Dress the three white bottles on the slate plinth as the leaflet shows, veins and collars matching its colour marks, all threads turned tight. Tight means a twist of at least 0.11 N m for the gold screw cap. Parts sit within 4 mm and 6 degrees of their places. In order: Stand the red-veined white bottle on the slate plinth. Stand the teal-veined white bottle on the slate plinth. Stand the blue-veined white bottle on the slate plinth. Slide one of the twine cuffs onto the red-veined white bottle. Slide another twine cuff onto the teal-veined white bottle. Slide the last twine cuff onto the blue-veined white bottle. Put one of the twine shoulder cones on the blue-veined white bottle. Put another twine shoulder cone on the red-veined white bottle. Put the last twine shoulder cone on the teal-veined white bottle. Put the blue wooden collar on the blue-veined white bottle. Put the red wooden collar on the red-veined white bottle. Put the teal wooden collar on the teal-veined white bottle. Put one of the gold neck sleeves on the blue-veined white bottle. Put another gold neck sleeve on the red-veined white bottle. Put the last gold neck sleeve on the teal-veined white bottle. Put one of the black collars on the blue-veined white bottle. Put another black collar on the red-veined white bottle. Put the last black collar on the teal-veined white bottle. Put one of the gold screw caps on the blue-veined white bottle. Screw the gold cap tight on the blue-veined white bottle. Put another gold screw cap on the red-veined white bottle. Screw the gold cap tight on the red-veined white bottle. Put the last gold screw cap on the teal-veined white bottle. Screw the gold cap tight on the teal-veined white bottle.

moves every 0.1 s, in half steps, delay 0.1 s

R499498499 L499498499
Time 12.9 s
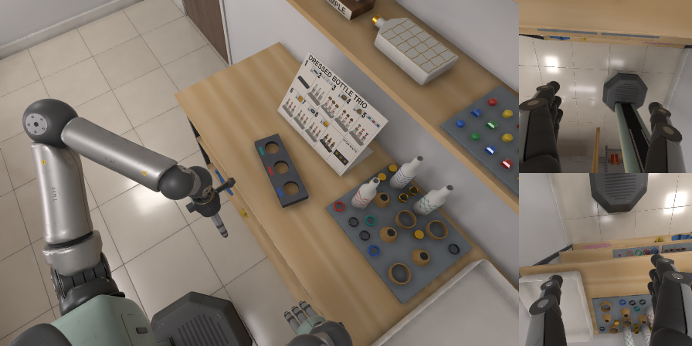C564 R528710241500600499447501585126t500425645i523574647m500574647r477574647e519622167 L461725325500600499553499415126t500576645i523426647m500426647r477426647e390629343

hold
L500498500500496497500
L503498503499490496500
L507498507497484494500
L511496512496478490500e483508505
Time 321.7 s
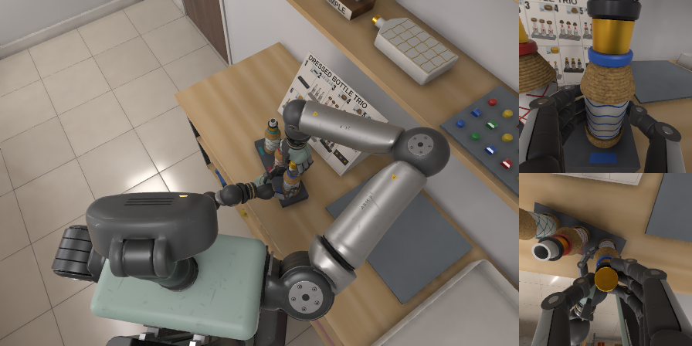C564 R524729369502600501567499426027t500478645i523516646m500522647r477516646e577633324 L524763368590526534535500407052t500535644i523467646m500466646r477467646e399753297

R499500499499602501500e498504504
R499500499500604500500e496494501
R497500500500604500500
R496500498500602500500e503510503
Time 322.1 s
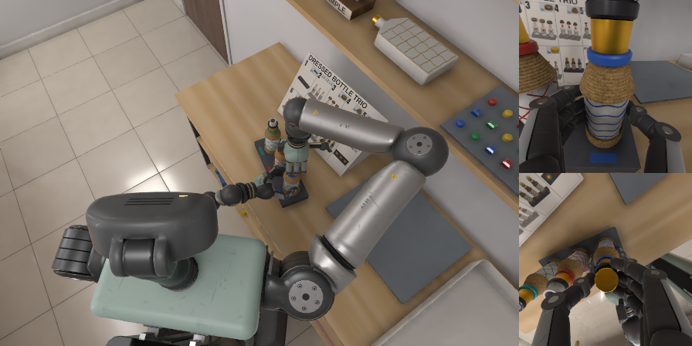C564 R525729369502600499495499400027t500478645i523516646m500523648r477516646e577633324 L524763368590526534536500407052t500535644i523467646m500466647r477467646e399753297

R499500499500604500500
R497500500500604500500e501498499
R497500500501604501500e497490497
R497498500501604501500
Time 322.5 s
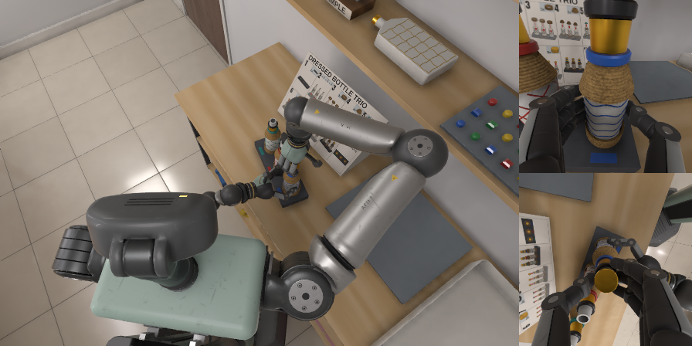C564 R525729369501600498427499432027t500478645i523516646m500523648r477516646e577634324 L524763368590526534535499407051t500535644i523466646m500466647r477467646e399753297

R499498499500602500500
R500498497499602501500e507512499
R499498499501604501500e504502496
R499498499500602500500e502494496
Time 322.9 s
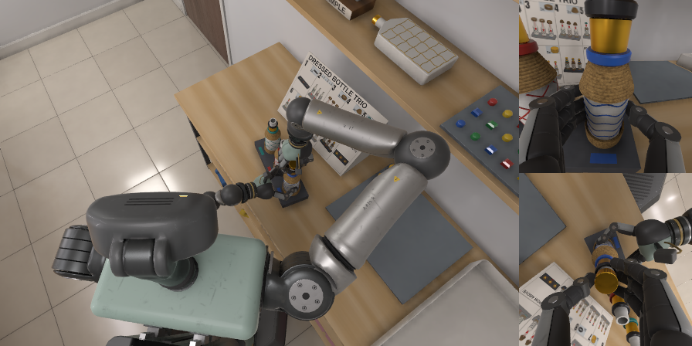C564 R525729369499600498400499503027t500478645i523516646m500522648r477516646e579635323 L524763368590526534535499406052t500535644i523466646m500466647r477467646e399753297

R496498498500602500500
R497498500500604500500e503506500
R499498499501604501500
R499498499501602501500
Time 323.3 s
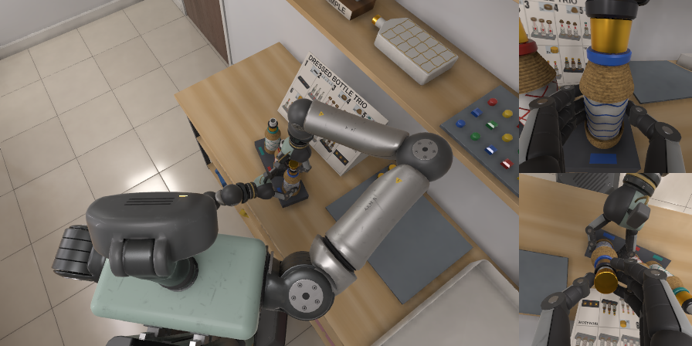C564 R525729369498600499431499573027t500477645i523516646m500522648r477516646e580635323 L524763368590526534535500406052t500535644i523466647m500465647r477467646e399753297

R497500497500578500500t500503499m500496499
R496498498500536500500t500501500m500501500
R496498498500510500500t500499500i500501500
Rm500501500r500501500
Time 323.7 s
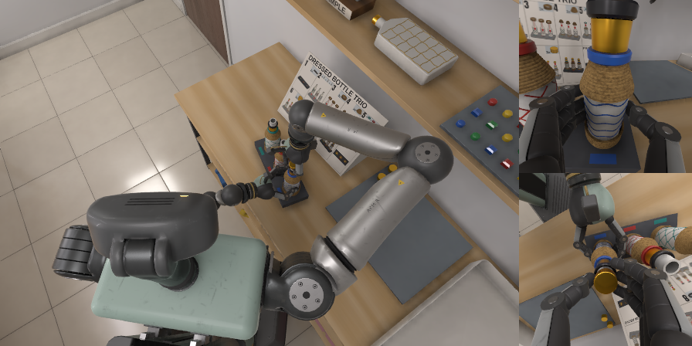C564 R525729369498600501480498598028t500476646i523516646m500522648r477516646e581638323 L524763368590526534535500406052t500535644i523466647m500466647r477467646e399753297

Rt500499500i500502500m500501500r500502500
Rt500499500i500502500m500502500r500503500
Rt500495499i500506500m500505499r500506500
Rt500492499i500509500m500506499r500509500
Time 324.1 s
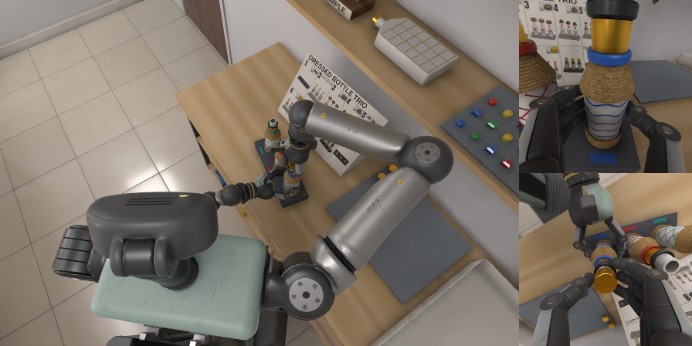C564 R525729369498600501480498598031t500475646i523518646m500524648r477518646e581638323 L524763368590526534535500406052t500535644i523466647m500466647r477467646e399753297

Rt500493499i500509501m500504499r500509501
Rt500498500
hold
Rt500502500
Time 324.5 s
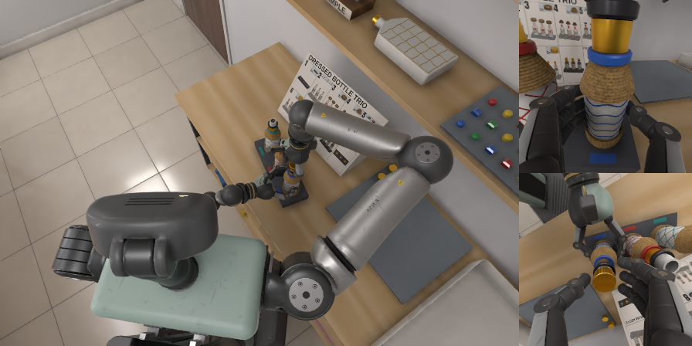C564 R525729369498600501480498598043t500468645i523526646m500529647r477526646e581638323 L524763368590526534535500406052t500535644i523467646m500466647r477467646e399753297

Ri500501500m500499500
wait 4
R496498498
hold
hold
hold
R499498499499456499500i500501500m500501500r500501500e493492504 Lt500479495m500514497r500512498
R499498499500412497500
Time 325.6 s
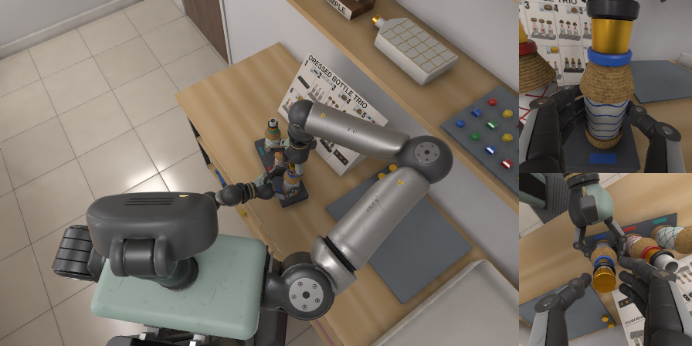C564 R524729369498600501480498598040t500470645i523528647m500528647r477527647e581638323 L524763368590526534535500406052t500535644i523467646m500466647r477467646e399753297

R496498498500398497500e487480504
R497498497500396497500
R497496497503394497500
R497496497503394497500
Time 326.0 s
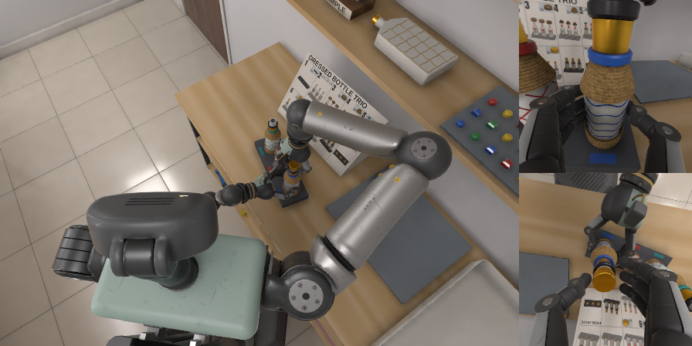C564 R524729369499600499421500561041t500470645i523529647m500529647r477528647e579635323 L524763368590526534535500406051t500535644i523467646m500466647r477467646e399753297

R499498499500396497500e489484502
R499500499499398499500
R497498500500396500500
R497498497501394499500e493484498
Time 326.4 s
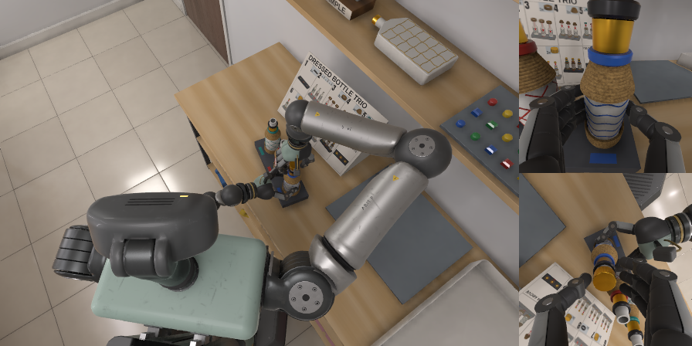C564 R524729369500600500401500487041t500470645i523529647m500529647r477528647e577632323 L524763368590526534535500406051t500535644i523467646m500466647r477467646e399753297

R497498497501394499500
R497498497500398500500
R499498499500398500500e492486500
R499498499501396499500
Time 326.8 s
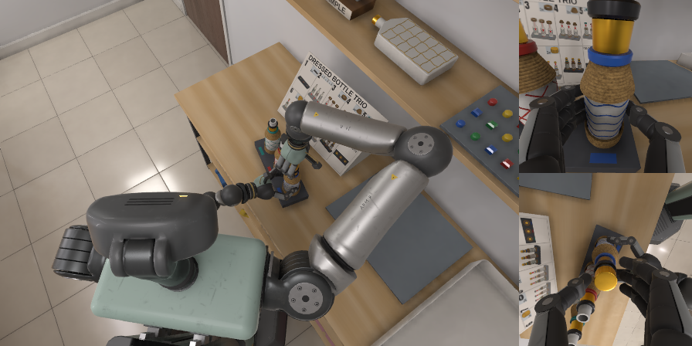C564 R524729368500600500440500420041t500470645i523529647m500529647r477528647e576629322 L524763368590526534535500406051t500535644i523467646m500466647r477467646e399753297

R497498497501396499500e500504503
R497498497501394499500
R499498499500396500500
R499498499500396500500e499502501
